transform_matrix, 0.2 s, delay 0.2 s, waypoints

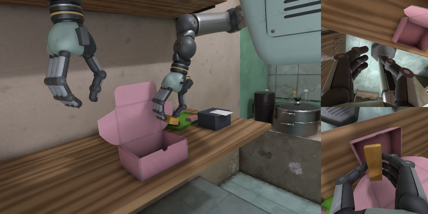R 439 -62 154, 15 33 -93, 36 86 37, 31, tips 0 -25 145, 23 23 147, 0 23 147, -23 23 147. L 428 229 276, 0 0 -100, 0 -100 0, 30, tips 0 25 145, 23 -23 147, 0 -23 147, -23 -23 147. Base. Camera 31 426 332, 65 -73 -22, -76 -65 -9
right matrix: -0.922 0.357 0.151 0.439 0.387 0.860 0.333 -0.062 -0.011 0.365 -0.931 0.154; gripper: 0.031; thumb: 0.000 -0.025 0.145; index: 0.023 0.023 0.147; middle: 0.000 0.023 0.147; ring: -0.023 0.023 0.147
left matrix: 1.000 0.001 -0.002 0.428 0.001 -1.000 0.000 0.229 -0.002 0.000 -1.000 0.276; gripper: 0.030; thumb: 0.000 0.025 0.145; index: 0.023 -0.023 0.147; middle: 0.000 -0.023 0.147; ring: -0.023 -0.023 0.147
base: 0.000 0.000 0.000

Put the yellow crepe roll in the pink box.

right matrix: -0.974 0.187 0.127 0.463 0.222 0.893 0.391 0.011 -0.041 0.410 -0.911 0.127; gripper: 0.016; thumb: 0.000 -0.021 0.144; index: 0.023 0.020 0.146; middle: 0.000 0.021 0.146; ring: -0.023 0.021 0.146
left matrix: 1.000 0.001 -0.001 0.428 0.001 -1.000 0.000 0.229 -0.001 0.000 -1.000 0.276; thumb: 0.000 0.026 0.144; index: 0.023 -0.022 0.147; middle: 0.000 -0.022 0.147; ring: -0.023 -0.022 0.147
